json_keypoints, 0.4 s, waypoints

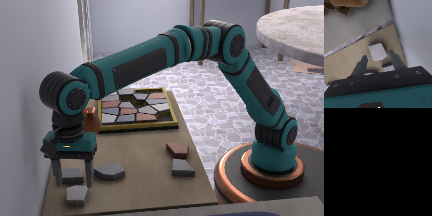R 742 661 856, 0 0 -100, 100 -10 0, 62. Camera 548 1505 1423, -2 -91 -41, -100 2 -1
{"arm": {"points": [742.5, 661.3, 976.2, 701.3, 664.9, 856.2, 783.3, 656.8, 856.1]}}

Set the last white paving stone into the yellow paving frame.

{"arm": {"points": [743.1, 665.1, 948.5, 702.1, 668.9, 828.5, 784.2, 661.3, 828.6]}}
